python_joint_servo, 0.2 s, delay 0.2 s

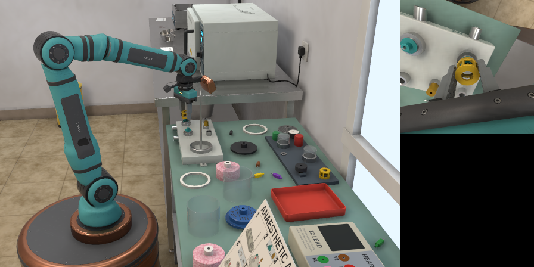R joints -39 -14 124 0 70 -6, 397 272 82, -1 0 -100, -70 71 0, 36. Base. Camera 685 -1605 849, -11 90 -41, 99 11 -1
arm.servo_j([-0.679, -0.245, 2.158, 0.004, 1.230, -0.097])
arm.gripper.move(0.036)
base.move(0.000, 0.000, 0.000)

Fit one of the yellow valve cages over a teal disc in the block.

arm.servo_j([-0.678, -0.239, 2.173, 0.004, 1.209, -0.098])
arm.gripper.move(0.034)
